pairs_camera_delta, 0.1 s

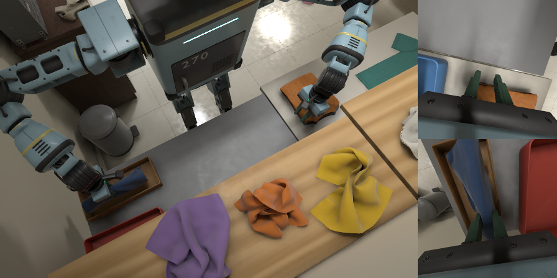R -356 184 929, 5 38 92, 47 81 -36, 21. L 365 -94 1028, -18 47 86, -47 -81 35, 28. Base. Camera 1045, -6 -37 -93

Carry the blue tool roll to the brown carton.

R: position x=-1 y=+2 z=+4 grip=-5 | L: position x=+0 y=+0 z=+0 | base forward=+0 left=+0 turn_left=+0.0
